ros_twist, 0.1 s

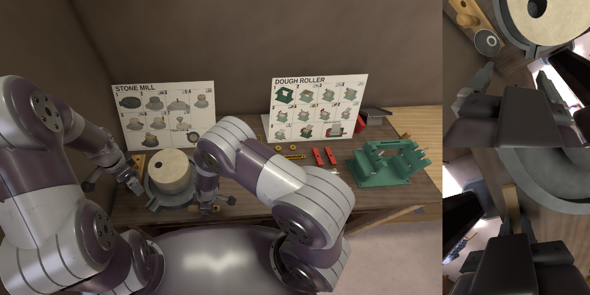R 274 41 15, 0 7 -100, 100 -7 -1, 21. L 325 285 176, 0 0 -100, -68 -74 0, 94. Base. Camera 13 -3 799, 57 -4 -82, -6 -100 0

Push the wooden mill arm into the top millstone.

right_twist: {linear: {x: 0.004, y: 0.004, z: 0.061}, angular: {x: 0.00, y: 0.00, z: 0.00}}
right_gripper: {position: 0.000}
left_twist: {linear: {x: 0.000, y: 0.000, z: 0.000}, angular: {x: 0.00, y: 0.00, z: 0.00}}
left_gripper: {position: 0.094}
cmd_vel: {linear: {x: 0.000, y: 0.000}, angular: {z: 0.00}}
